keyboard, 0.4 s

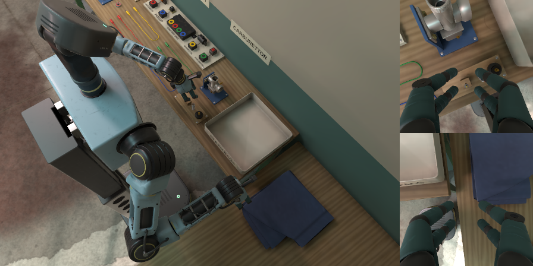R 147 1101 233, 25 96 15, 51 0 -86, 40, tips 19 -28 131, 19 28 131, -19 28 131, -19 -28 131. L -42 1121 693, 33 94 8, 21 1 -98, 28, tips 19 22 131, 19 -22 131, -19 -22 131, -19 23 131. Base. Camera 2074, 0 91 40, 100 0 0

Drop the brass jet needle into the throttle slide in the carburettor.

L> f17 x10 thumb 0 -5 0 index 0 6 0 middle 0 5 0 ring 0 -5 0
